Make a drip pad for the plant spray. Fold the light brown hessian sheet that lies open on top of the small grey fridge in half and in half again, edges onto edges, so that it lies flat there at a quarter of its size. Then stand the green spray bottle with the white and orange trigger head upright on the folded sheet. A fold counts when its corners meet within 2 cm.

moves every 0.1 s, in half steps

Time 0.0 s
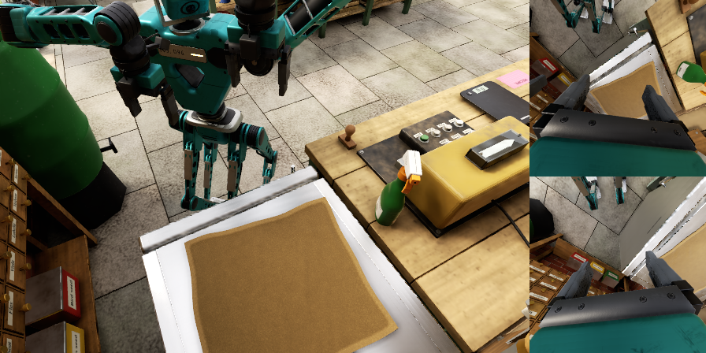C552 R433619388500600500595500467094e366577417 L496597384500600500595500468094e549559432

R500500500500500500460 L500500500500500500460
R503506489496498500460 L509510495498496501460
R507516471491492500460 L522524490496488500460
R513528449487488500460 L539540483495478498460
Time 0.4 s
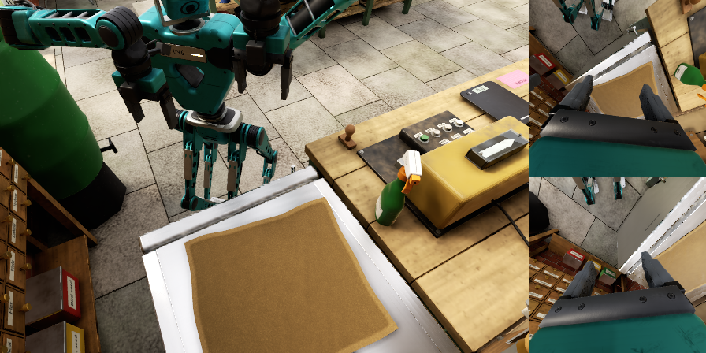C552 R434622384500600496596499471076e367578417 L499601382500600498596499474079e551561432

R518536433480484502460 L551554477492472498460
R521542425478482501463 L556562474490470499461
R520542423478482501500 L559564475490468499500e534542516
R520542423476482502500 L558562473489468497500
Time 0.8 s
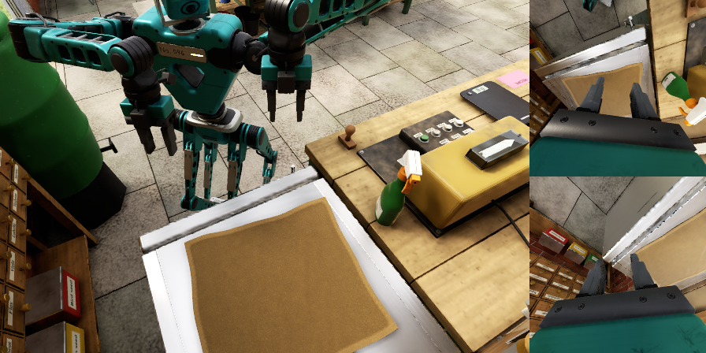C552 R438631368501598480599496484040e372583413 L512614377502600491600497497043e559570435

R520542423475482500500 L559562475489468497500
R521542425475482500500 L557566476489466497500
R522544427476480502500 L557568476489466497500e514522522
R521548429476480502500 L556572477489468497500e508512523
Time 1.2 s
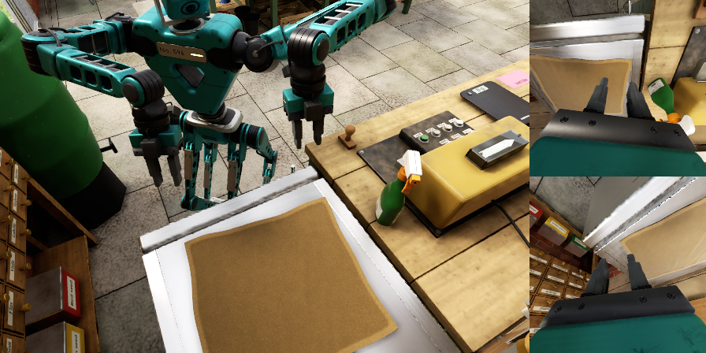C552 R443641351504593463600496500035e376589409 L525629371507598484597496523036e564578438

R517550431477482499500 L552576478490468499500e505508518
R516554437477482499500 L548582479490470499500e503504510
R516556446478484501500 L542586481489470497500
R515558453479484500500 L536590487490472499500
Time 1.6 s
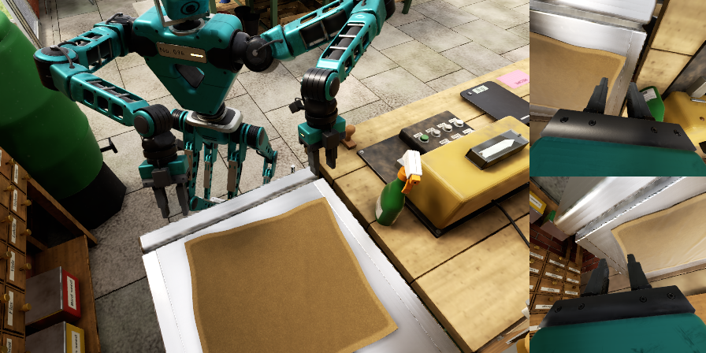C552 R446653338509585449599497513035e380597407 L535648367513597479589498545036e565579440

R512560459479484500500 L532590487492474498500
R511554469484488500500 L524580489492478498500
R508542477488492500500 L519564492495484498500
R504526486491494500500 L512540498497490499500
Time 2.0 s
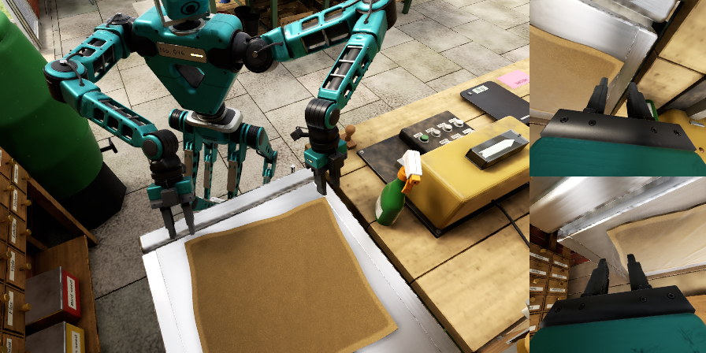C552 R448663332514579441598500522035e381604405 L540664365517596477582499558036e566582436

hold
hold
L500498500
R499500498
R499508498 L499508498
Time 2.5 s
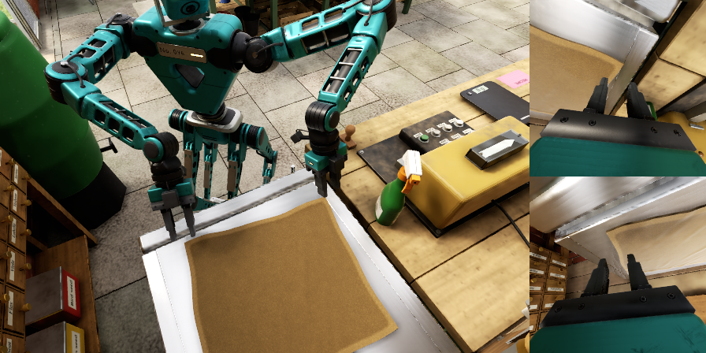C552 R448664331514579440597500523035e381605405 L540665365517596477581500559036e566582435

R497520499 L501520497
R496534497 L501534497498498501500
R496542497 L501542497
R498542501 L500540500
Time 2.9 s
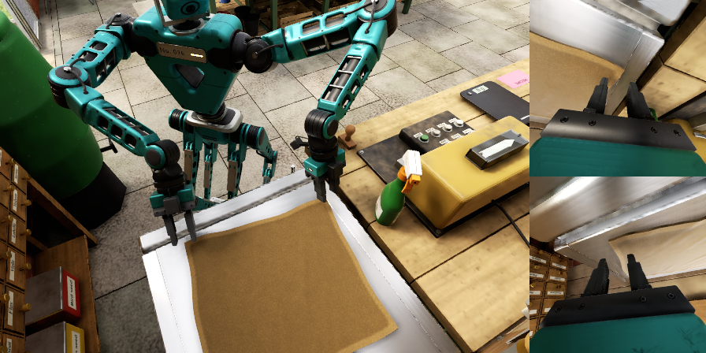C552 R448671331514579440597500523035e381609405 L540672364517596476581500559036e566585432

R500532500 L500532500
R500518500 L500520500
R500506500501500502500
L500500500
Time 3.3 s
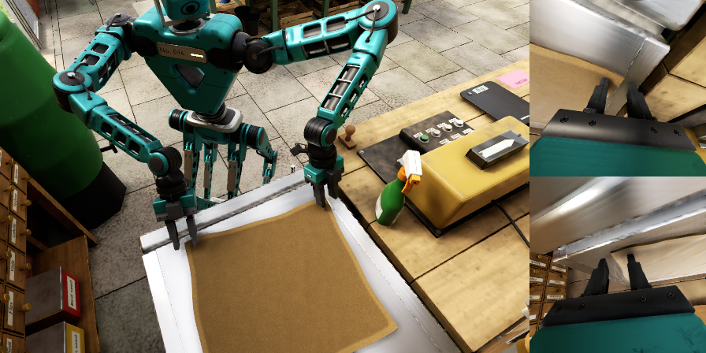C552 R448675331514579440597500523035e382611405 L540676364517596476581500559036e567587430

hold
R500500500
R500502500 L500500500
R500504500
L500502500
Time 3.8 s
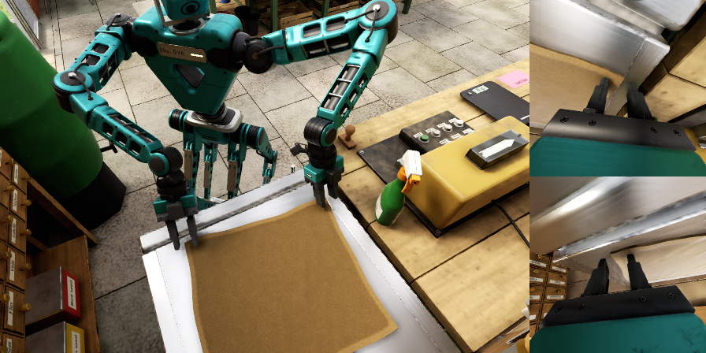C552 R448676331514579440597500523035e382611405 L540676364517596476581500559036e567587430

R500502500500500500488 L500502500500500500488
R501502502 L498502501
R503502501500500500477 L496500497500500500476
R505502502 L495500496
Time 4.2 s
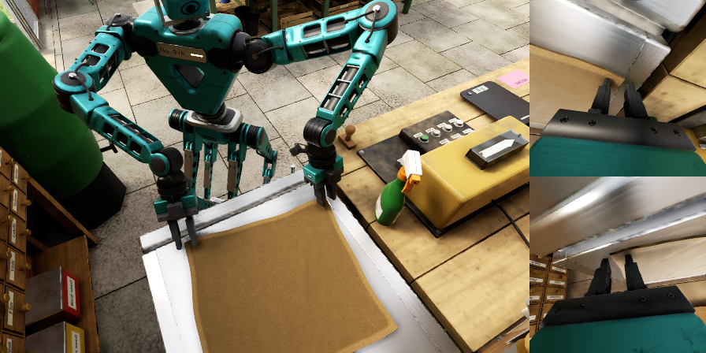C552 R448676331514579440597500523023e382612405 L540676364517596476581500559022e567587430

R505500502500500500477 L495500496500500500478
R505500502 L496500497
R504502500 L496500497
R504504500 L496502497
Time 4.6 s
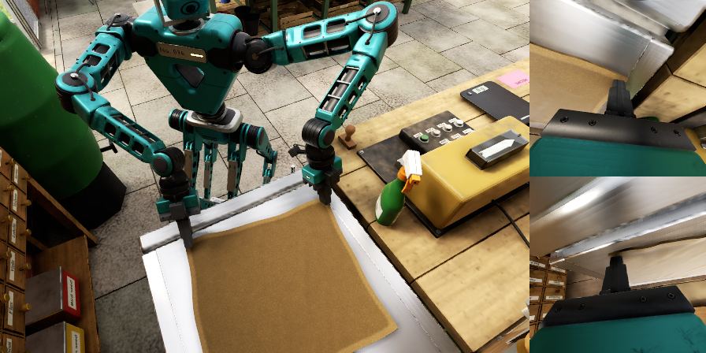C552 R449676332514579440597500523000e383612405 L539676363517596476581500559000e567588429

R503506501 L497504499
hold
R500504500
hold
hold
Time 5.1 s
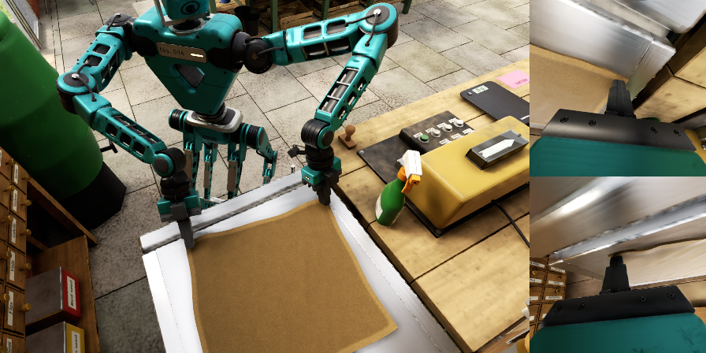C552 R449677332514579440597501523000e384612404 L539677363517596476581500559000e567589428

R500500500502500499535 L500498500500500500535
R500496500 L501496502
R498494501 L504496503
R496496500 L506500503502502499500
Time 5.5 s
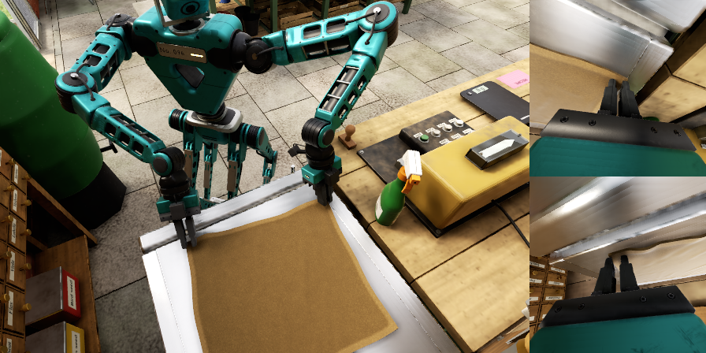C552 R449676332514579441597500523018e383612405 L539676364517596476581500559015e567588429

R496500500 L507502505
R497504499 L507504505
R497506499 L504504503
hold
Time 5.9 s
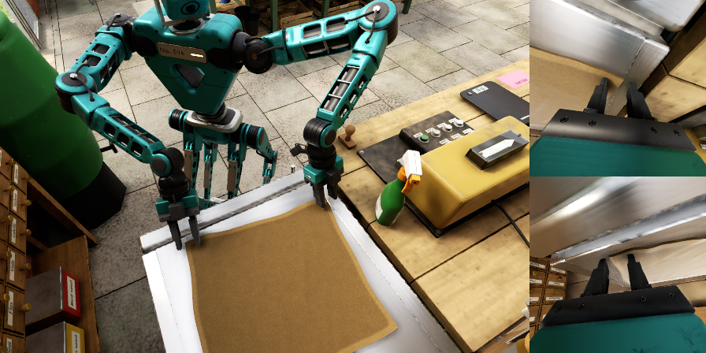C552 R449677332514579441597500523035e383612405 L540677364517596477581500559035e567587429

L500502500
L500502500
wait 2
R500502500
R500504500 L500502500
R500506500 L500504500
R500506500500500500500 L498504501
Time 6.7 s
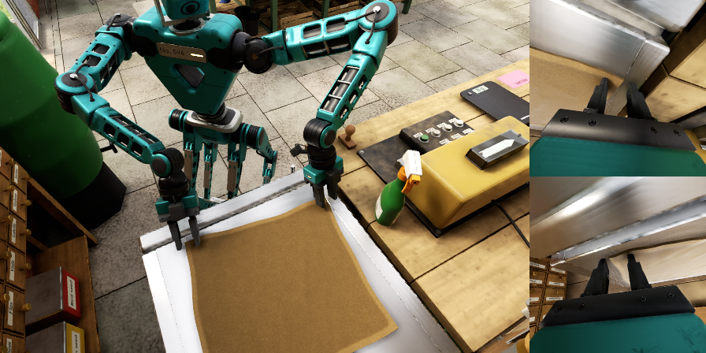C552 R449677332514579440597500523035e383612405 L540677364517596476581500559035e567588429

hold
R500506500 L500504500
R500508500
hold
R500508500500500500488 L498506501501500502488
R503508501 L497504499
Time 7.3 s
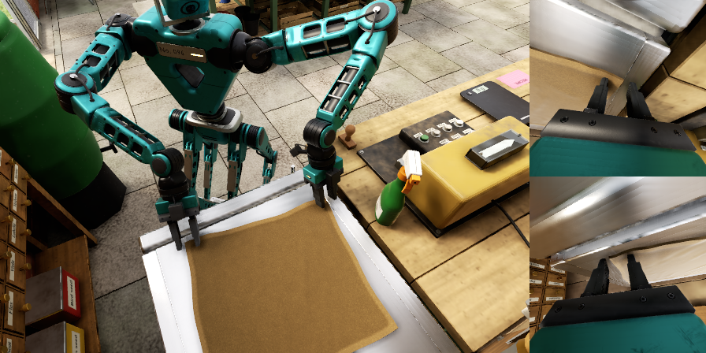C552 R449677332515579440597499523035e382613405 L540678364517596476581500559035e567588429

R504508503501500502477 L496504497502500499477
R504508500 L496504497
R502508499501500502490 L497504499502500499490
R500508500501502502494 L499504498500500500494
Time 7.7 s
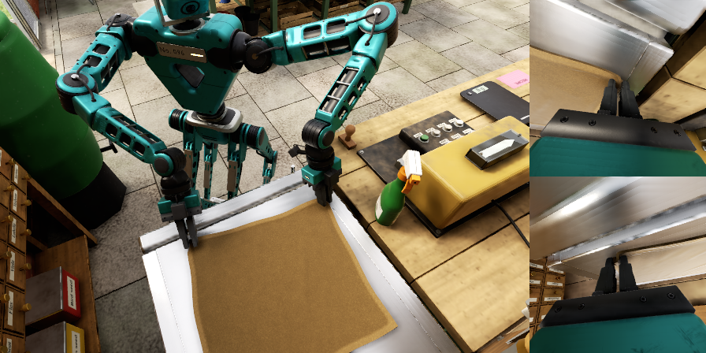C552 R450677332515578440597499523012e383613405 L539678364517596476581500558011e567589429

R502508499501502502494 L498506496500498500495
hold
L501506502502500499500
hold
L503506501
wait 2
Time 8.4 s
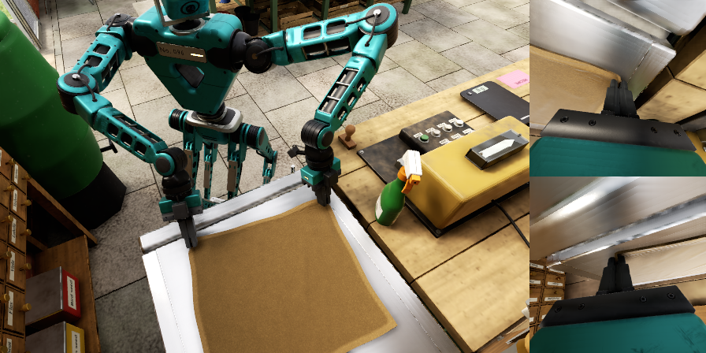C552 R451677332515579440597499523004e384613404 L538678363516596476581501559004e567589428

R489486501504500503500 L493484504
R481460503 L482458505
R472428506504500503500 L473428505501500497500
R466408509505500502500 L466408509
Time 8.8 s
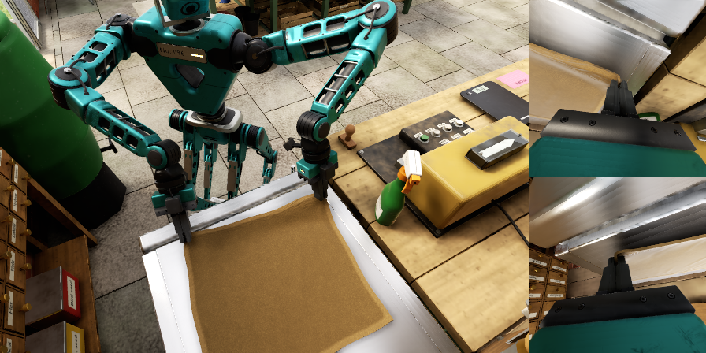C552 R447668333514580442597500523004e380607405 L535669364517596476581500559004e567587430

R466402512505500502500 L464404513
R466402514505500502500 L464404517
R467404518504500503500 L465406524
R468406524504500503500 L465406528
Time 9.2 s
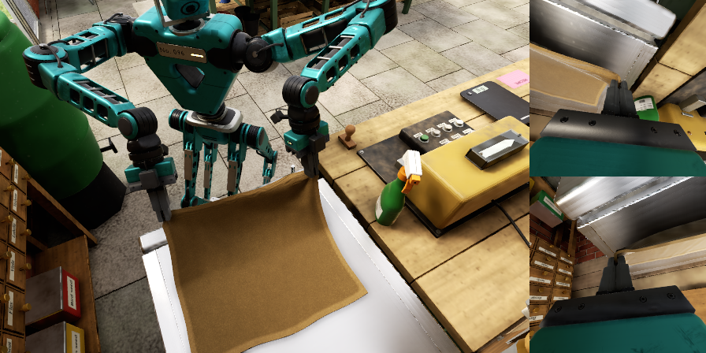C552 R440647336513582445597500523004e372595409 L526648368517596477581500559004e566583435

R470410528 L464408534
R471410530 L465410540502498499500
R472412531501500502500 L465412544
R473414533 L464414547
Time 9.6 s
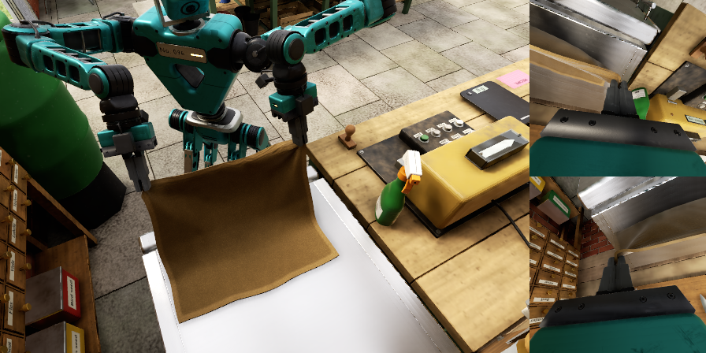C552 R433627343513583446597500523004e365585414 L519628377518596477581499559004e564578438

R472416536 L468416549
R473414538 L466414550
R473414538 L466414550
R473416538 L465414549
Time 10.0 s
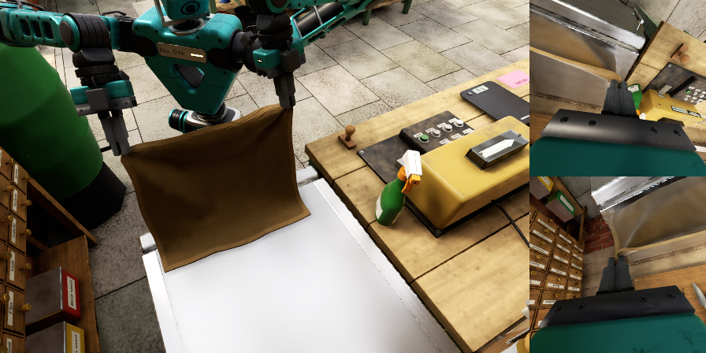C552 R427608351512583446597500523004e360576421 L511609388518596477581499559004e559570443

R472416536 L465414549e462452539
R472418536 L466418550e460454540
R473432538 L464432551
R473460535 L465460549e481482515
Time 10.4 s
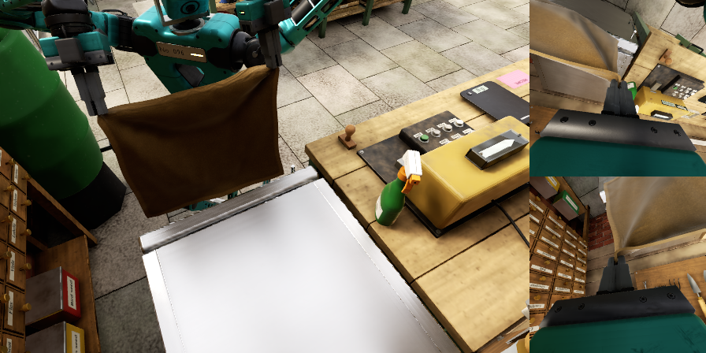C552 R421590360512583446597501523004e356569428 L503591399518596477581499559004e551560452

R484522520 L478520530e509508491
R495578503 L495576507
R507602487 L508602486
R512594475 L513594474e529532473
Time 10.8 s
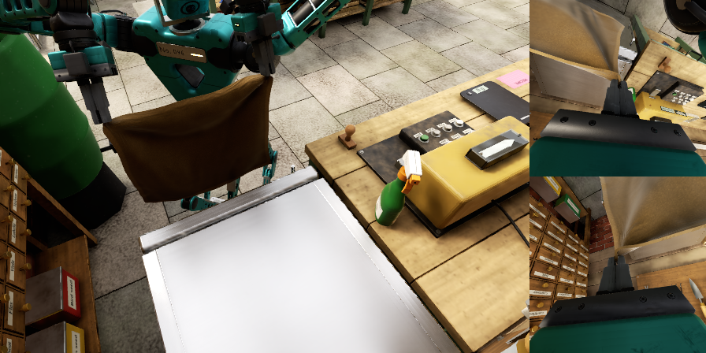C552 R419603361512583446597501523004e351574427 L501603402518596477581499559004e555564448

R524564448 L525564450e520524473
R538532423 L538532423e516520466
R546510409 L546510409e513518461
R547500406497500499500 L549498405e508514459
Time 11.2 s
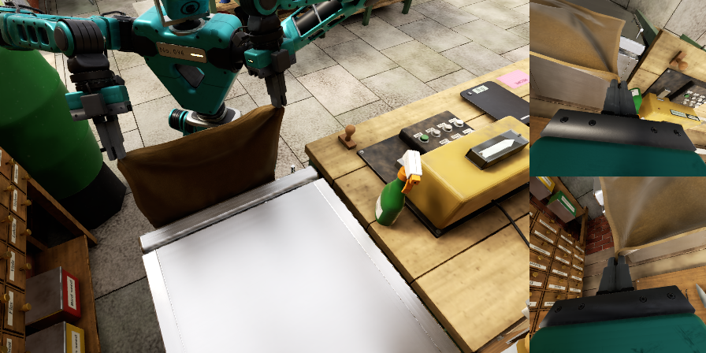C552 R427612346512584446597501523004e361579418 L509613387518596478581499559004e559569441

R545490407492500498500 L549490405e501506461
R545484407487500498500 L547486406
R544478410482500496500 L547480406
R545476412477500495500 L547476406
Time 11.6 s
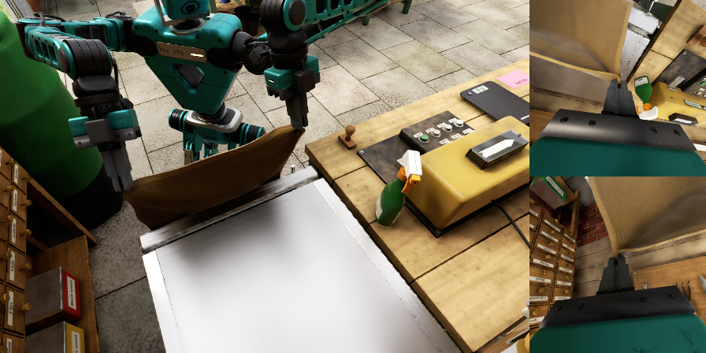C552 R436609326514579440597500523004e379582411 L519610366518596478580499559004e558570432

R543474413474500494500 L547476406
R541480416471500493500 L545484407
R533512432477500495500 L540516419
R523552451485500497500 L533552434
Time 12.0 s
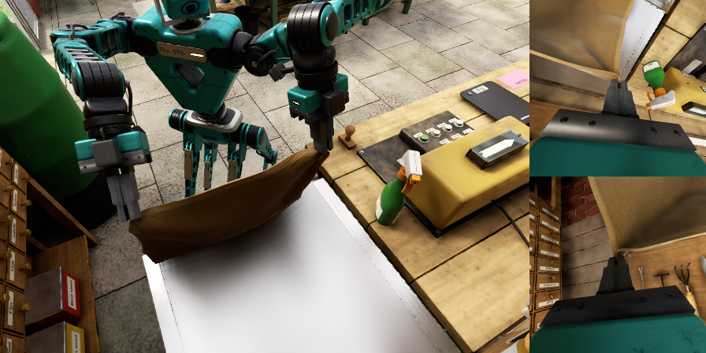C552 R445608309517566427597500523004e395588409 L528609347518596478580499559004e555568422

R513580470 L523580451e514538467
R506594485500500500500 L516594466
R502600492 L512598475
R500602496504502500500 L512600480
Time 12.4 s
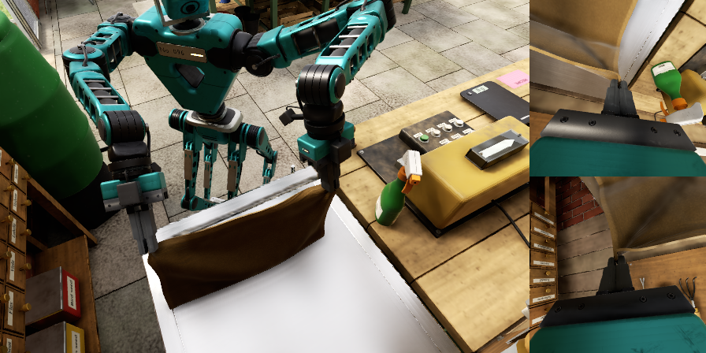C552 R447627305517565426597501523004e396598406 L532629339518596478581499559004e558577416

R497600504508502502500 L506598490
R495596512511500503500 L499594503
R487586523515500503500 L490584524
R481578531521500505500 L483576539
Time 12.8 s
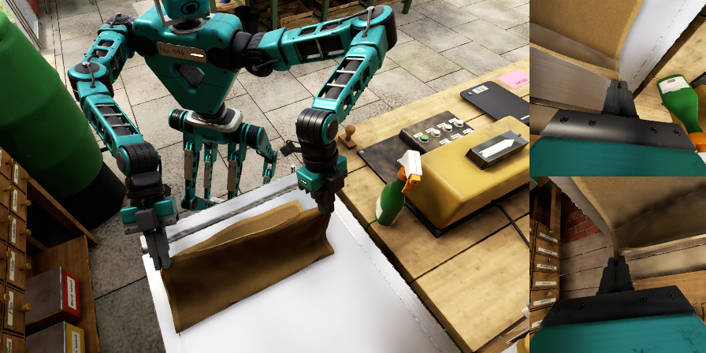C552 R446649307516571431597500523004e394607405 L532650340518596478581499559004e560584414

R478568539522500506500 L476566552
R478558544522500506500 L474556557
R480546538518500504500 L477542549
R486534528515500503500 L484532538
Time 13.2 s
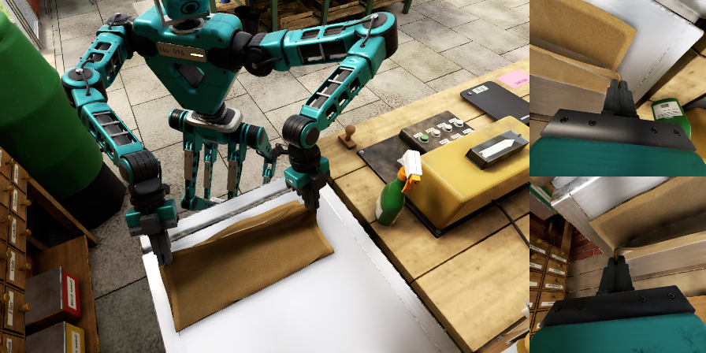C552 R441662316513581443597501523004e388610404 L527662351518596477581499559004e563588416

R492518514 L493518520
R497504504
hold
hold
hold
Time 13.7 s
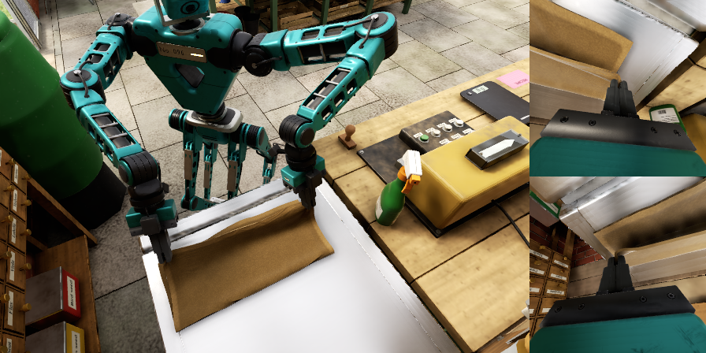C552 R440664318512583446597500523004e388610404 L526665353518596477581499559004e564588417

R496506500 L494506510
R493512499496500500500 L487514518500502500500
R489520501492500498500 L481520524
R488526502492502498500 L478526530
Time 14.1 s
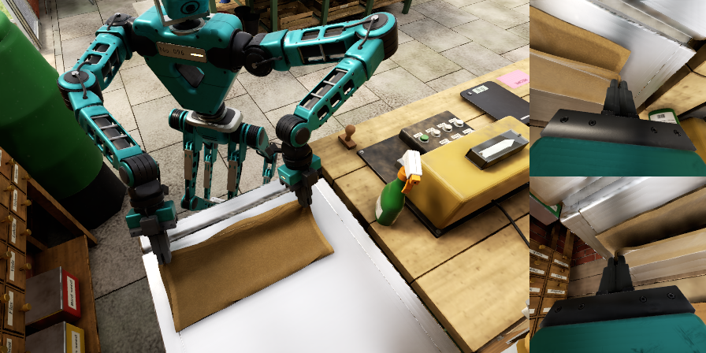C552 R439667318513581443597500523004e385611404 L523667357518596477581499559004e564589417

R488528502494502497500 L480530529
R489530501495500498500 L483532523498500501500
R491526500 L488528516
R496522500 L494522510
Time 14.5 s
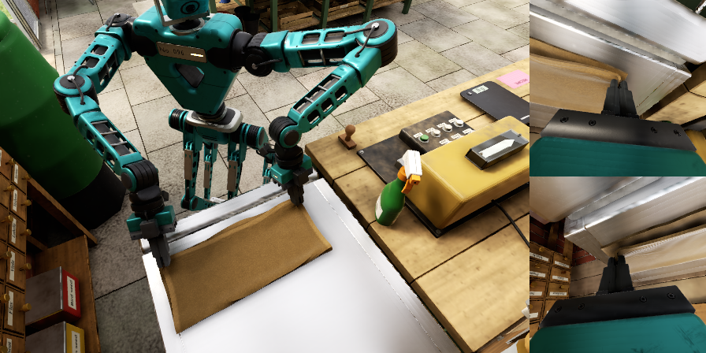C552 R437673318514579440597500522004e381614405 L519674362517596476581500558004e564592415

R497512499 L498512505
R497504499500500500531 L499504503502500499531
R496500500 L504500503
R492500498 L506500503
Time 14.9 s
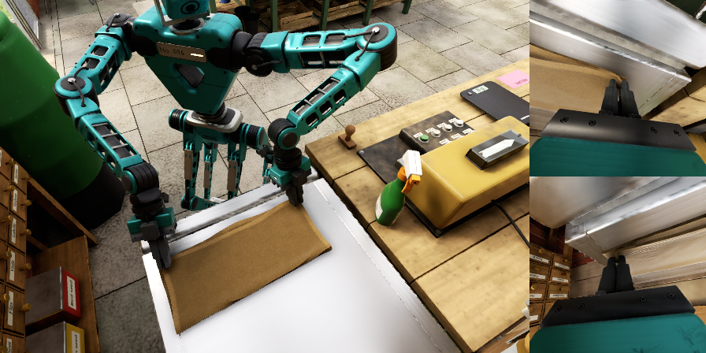C552 R436674318514579440597500522010e381615405 L519675363517596477581499559012e564593415

R492500498 L506500503
R495500498 L505500504
R497500499 L504500503
hold
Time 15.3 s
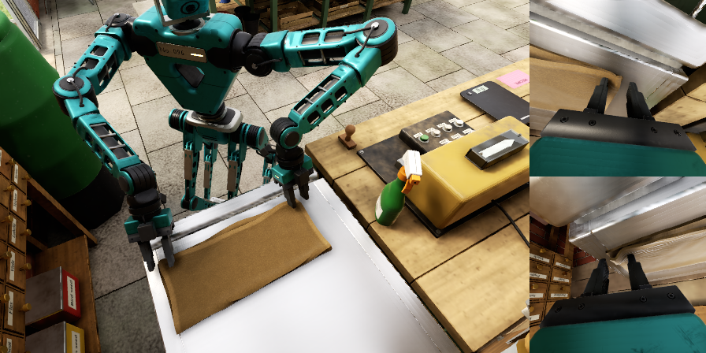C552 R435674318514579440597500523035e380615405 L520675363517596477581499559035e564591416

hold
hold
R498482508 L498480501
R492462515 L499458503
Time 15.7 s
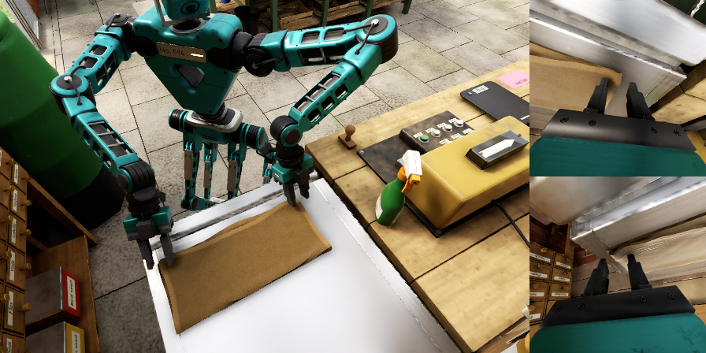C552 R434672319514579440597500522035e379614405 L520673363517596477581499559035e564590416

R486442524 L496440502
R480434534 L494432497500500500510
R469438549504502500500 L486438483497502499500
R458448561508504502500 L479452470496504497500
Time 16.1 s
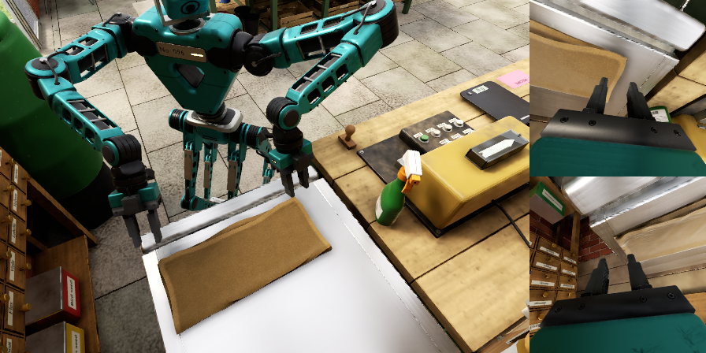C552 R429658328513580442598500521035e369604408 L518659361518595475582500558041e562583420

R451460570508506502500 L474468460496506497500e485494467
R447466574510506501500 L472476454496508497500e474484462
R445468578512506500500e437460539 L469478451496508497500e467476461
R445470578511506503500 L468480449495506498500e464470463
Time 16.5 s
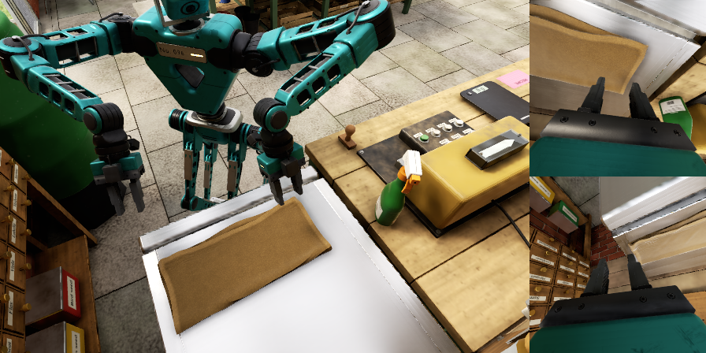C552 R417650344509584447599500517035e355595415 L512653351518594472585499553045e557580412

R445470578511506503500 L468480449495506498500
R445470575513506502500 L470480453495508498500
R455476563510506501500 L474482462496506500500
R467482548507504501500 L484486470497504499500
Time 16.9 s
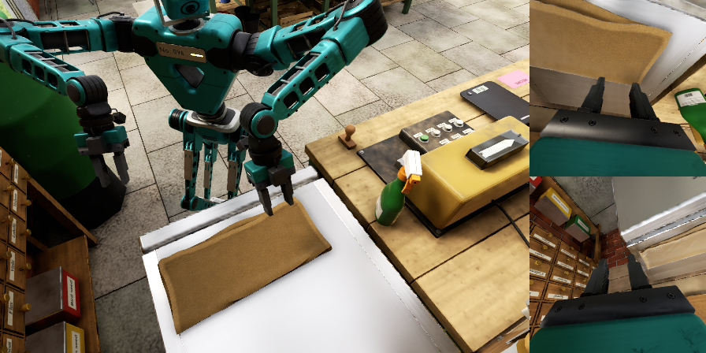C552 R407644359506587452599500513035e343589425 L505649342518593468587500549045e549574405

R482492526 L490494482
hold
hold
hold
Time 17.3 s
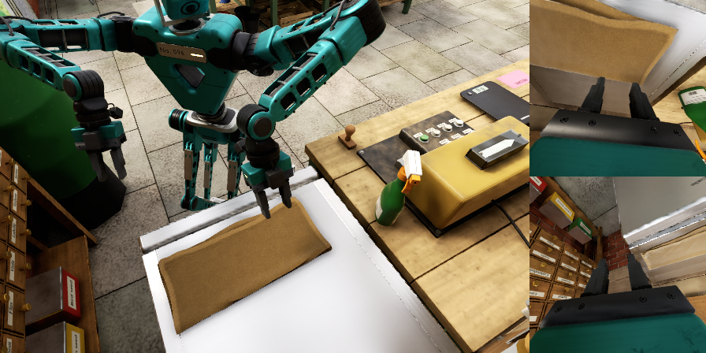C552 R405644361506588453599500512035e341588428 L505649340518593468587500549045e547573403

hold
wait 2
L499500503500498504500
L497504504501492511500
L495508507502484517500e511506508
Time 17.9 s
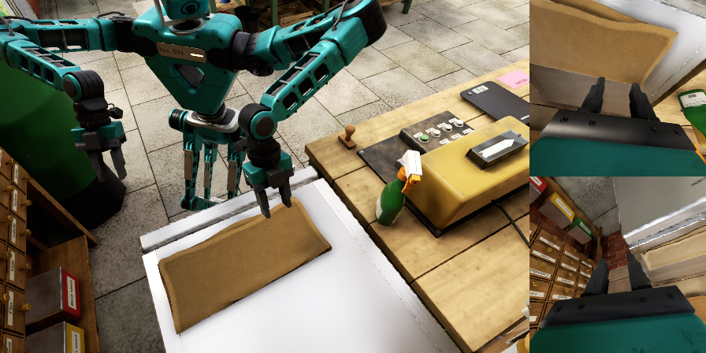C552 R405644361506588453599500512035e341588428 L504649341515594468586503551045e548574404

L492508511504478525500e514506513
L489508513506474531500e520512516
R500498500 L484510513508466539500e526520518
L477510512510460547500e528524519
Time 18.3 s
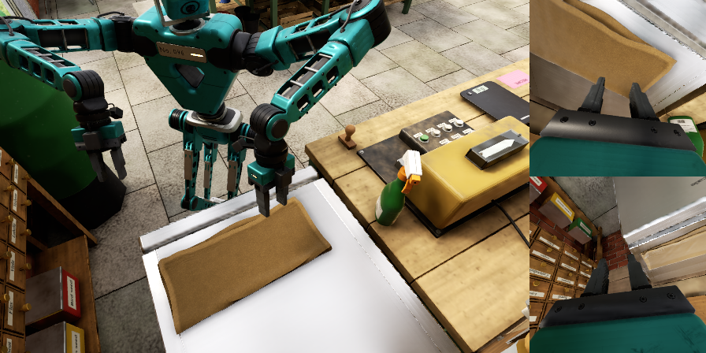C552 R405644361506588453599500512035e341588428 L502651343499597474571519568045e553577407

L467504511511454553500e529530520
L462498509516448559500e532536521
L455492506520444566500e533542523
L451484497523440572500e532548521
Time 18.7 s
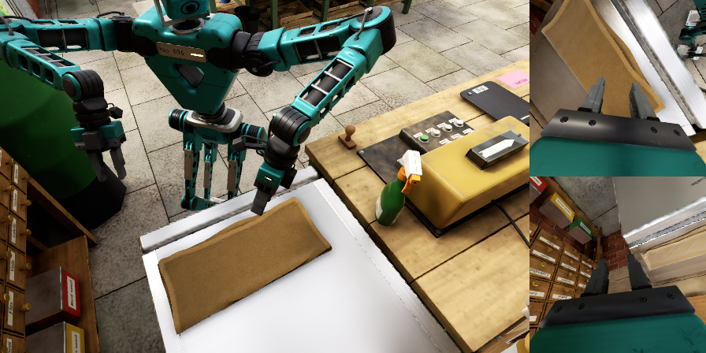C552 R405644361506588453599500512035e341588428 L494651345465591478526532591045e560584412

L447474490530436577500e531556519
L447464483536434583500e527562517
L450454475543434588500e524566514
R500500500 L453446464552434592500
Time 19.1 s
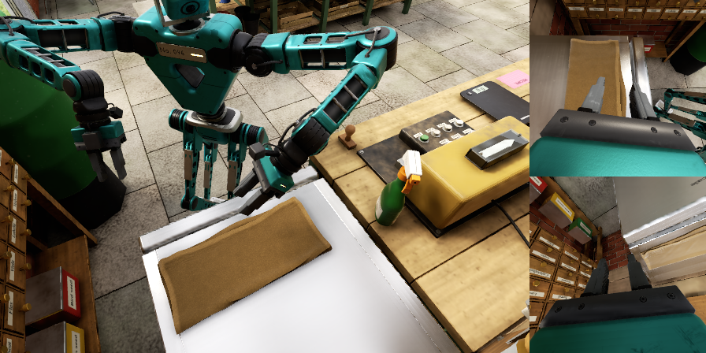C552 R405644361506588453599500512035e341588428 L482643342427562472465502594045e566597416

L462444455561436595500
L470448448567440598500
L475454441575446600500e499588485
L477466437584452600500e488590477
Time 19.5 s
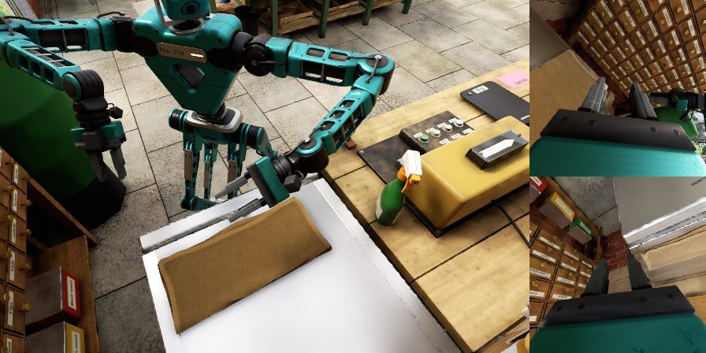C552 R405643361506588453599500512035e341588428 L475632330413519454456427553045e567614414

L474480435590458599500e478578469
L467500436599464599500e469570460
L457520437605468596500
L445542441612470589500
